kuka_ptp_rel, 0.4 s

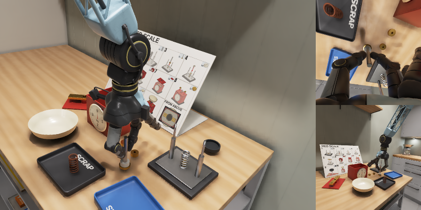R joints 39 34 8 116 -6 27 -18, 564 -316 76, 6 -1 -100, 98 -16 6, 9, tips 0 -17 176, 30 124 157, 0 15 178, -30 121 161. Torso joints 516. Camera 72 -541 514, 84 25 -49, 34 -94 9

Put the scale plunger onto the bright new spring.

PTP_REL {A1 1.06, A2 -3.03, A3 0.53, A4 -1.80, A5 1.03, A6 4.90, A7 -0.51}
GRIP(0.0)
SET_thumb({thumb_x 0.0, thumb_y 6.9, thumb_z -2.9})
SET_index({index_x 0.0, index_y -10.9, index_z 8.3})
SET_middle({middle_x 0.0, middle_y -10.6, middle_z -4.4})
SET_ring({ring_x 0.0, ring_y -12.2, ring_z 10.0})
